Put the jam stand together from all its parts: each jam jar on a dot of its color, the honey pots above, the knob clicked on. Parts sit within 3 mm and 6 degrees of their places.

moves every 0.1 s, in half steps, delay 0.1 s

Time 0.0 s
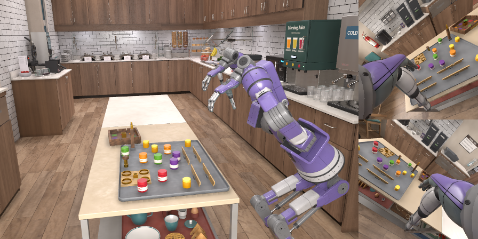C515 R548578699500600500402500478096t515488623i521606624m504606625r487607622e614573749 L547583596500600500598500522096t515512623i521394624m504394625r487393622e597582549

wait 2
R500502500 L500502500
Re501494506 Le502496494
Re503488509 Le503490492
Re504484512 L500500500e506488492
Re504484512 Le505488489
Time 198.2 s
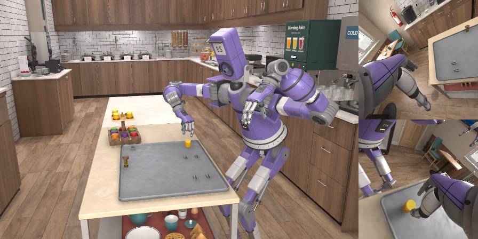C515 R508639668500600500568500427028t515517624i515577626m506544574r490540566e490588757 L573583548500600500583500556096t515512623i521394624m504394625r487393622e650582566

R499506502
R500504500
hold
R500500500
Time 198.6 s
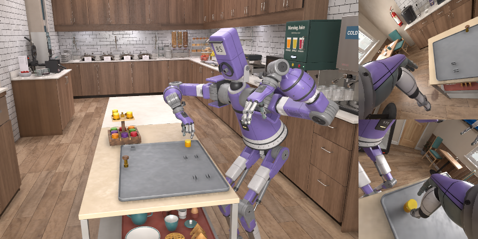C515 R508640668500600500568500427028t515517624i515577626m506544574r490540566e490588757 L573583548500600500583500556096t515512623i521394624m504394625r487393622e650582566

hold
R500502500
R498508499e498496499
R498516499e498498496
R499526497e497502498
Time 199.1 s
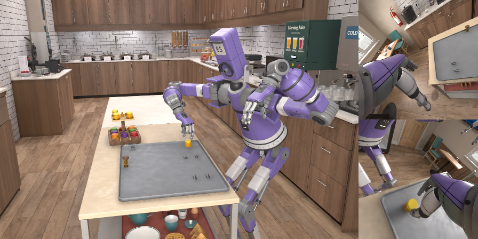C515 R508641668500600500568500427028t515517624i515577626m506544574r490540566e490588757 L573583548500600500583500556096t515512623i521394624m504394625r487393622e650582566

R501532498t500504500i500496500
R500528500t500505500i500495500
R500518500t500505500i500494500
R500508500t500505500i500494500
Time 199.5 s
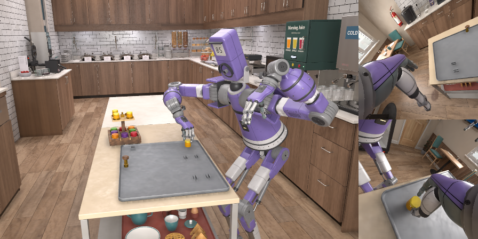C515 R508647668500600500568500427022t515521624i515573626m506544574r490540566e490589757 L573583548500600500583500556096t515512623i521394624m504394625r487393622e650582566

Rt500504500i500494500
Rt500501500i500494500
Rt500504499i500495499
R500498500t501511497i501489497m500500498r500500498
R500490500t502519495i503483494m500500497r500500497
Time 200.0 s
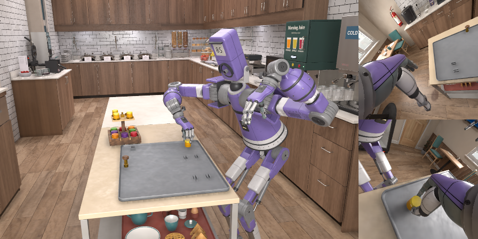C515 R508647668500600500568500427019t515523625i515569626m506544574r490540566e490589757 L573583548500600500583500556096t515512623i521394624m504394625r487393622e650582566

R496476502t502519495i503482494m500500497
R480462511t501519495i502482495m500500497r500500497
R462454520500502500500i502482495m500500497r500500497
R454460525501512498500m500500497
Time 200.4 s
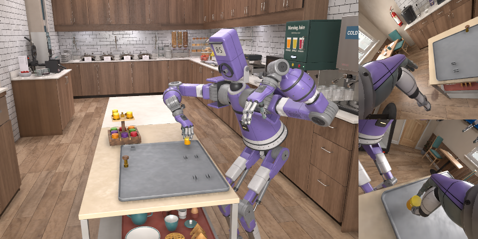C515 R505641670500600500568500426017t515524624i515568625m506544570r490540562e491587759 L573583548500600500583500556096t515512623i521394624m504394625r487393622e650582566

R450468527501522498500m500500497r500500497
R441470533500532500500
R431468538500536500500m500500497r500501497
R419464544502536501500
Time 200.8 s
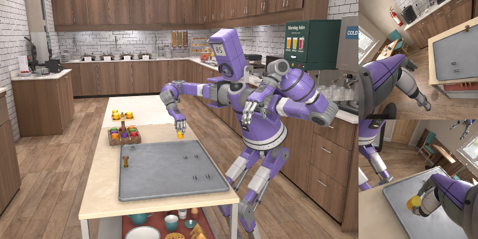C515 R491633677500600499551499414017t515524624i516568625m506544566r490540559e498586766 L573583548500600500583500556096t515512623i521394624m504394625r487393622e650582566

R411462549502536501500m500500497r500501498
R407458551500536500500
R409458549500536500500
R406460550502536501500m500501499r500501499
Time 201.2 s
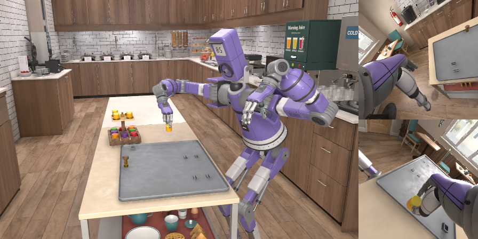C515 R472625687501600499526499404017t515524624i516568625m506544563r490541557e502585771 L573583548500600500583500556096t515512623i521394624m504394625r487393622e650582566

R410462547502534501500
R409460549502534501500
R407460551502536501500
R409460549500536500500
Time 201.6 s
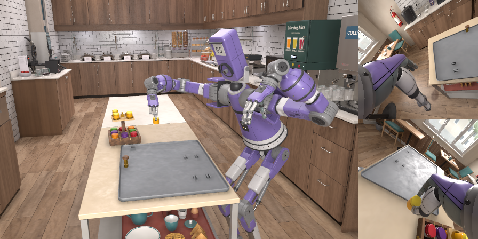C515 R456617696501600500505500400017t515524624i516568625m506545563r490542556e502584770 L573583548500600500583500556096t515512623i521394624m504394625r487393622e650582566

R407460548500536500500
R410462547502536501500e480486479
R410460547501536503500e479482478 Le505496503
R415464546501536503500e478484473
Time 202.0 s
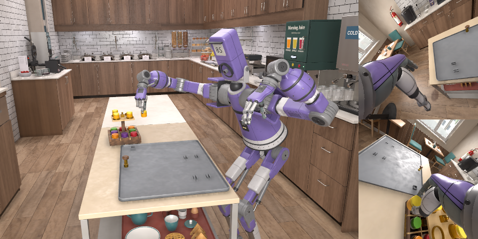C515 R436609707501600499478500402017t515524624i516568625m506545563r490542556e498581766 L573583548500600500583500556096t515512623i521394624m504394625r487393622e650582566

R420468543502536501500e477486470
R433476534502534501500
R445484528503528502500
R455502523
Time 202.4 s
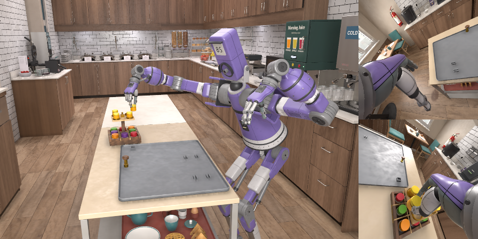C515 R421603715501600499455500411017t515524624i516568625m506545563r490542556e493579761 L573583548500600500583500556096t515512623i521394624m504394625r487393622e650582566

R464514517502504501500
R479520510
R493516503
R500512500
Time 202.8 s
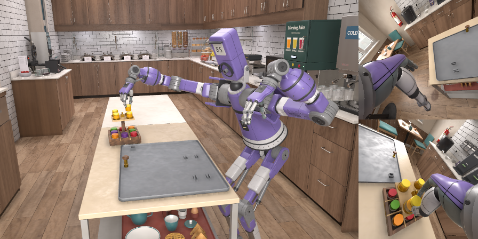C515 R415606718501600500452500412017t515524624i516568625m506545563r490542556e491579758 L573583548500600500583500556096t515512623i521394624m504394625r487393622e650582566

hold
hold
hold
R498506499499500502500
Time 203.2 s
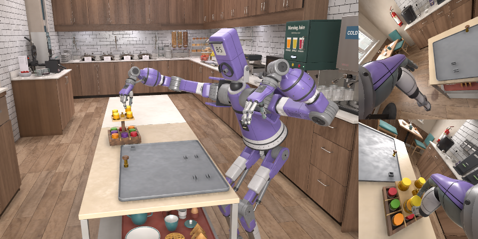C515 R415607718500600500452500412017t515524624i516568625m506545563r490542556e491580758 L573583548500600500583500556096t515512623i521394624m504394625r487393622e650582566

R498512499
R500514500497500501500
R500514500
R500514500
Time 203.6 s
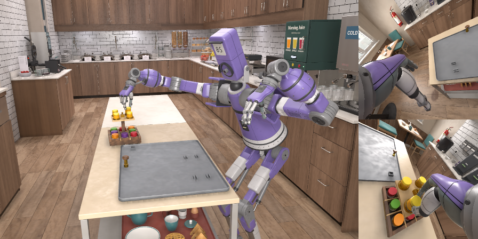C515 R415610718500600499452499412017t515524624i516568625m506545563r490542556e492581759 L573583548500600500583500556096t515512623i521394624m504394625r487393622e650582566

R500512500t502514497i502486496r500501500
R500508500t500505499i500495499r500501500
Rt500499500i500501500r500499500
R500502500t500499500i500501500r500499500
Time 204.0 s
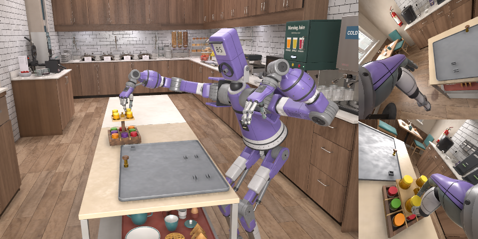C515 R415611718500600499452499412019t515523624i515569625m506545563r490543556e492581760 L573583548500600500583500556096t515512623i521394624m504394625r487393622e650582566

Rt500498500i501502500
Rt500498500i500502500
Rt500496500i500504500
Rt500497500m500500502r500500502
Ri500503500m500499506r500499505
R500498500m500498507r500499505
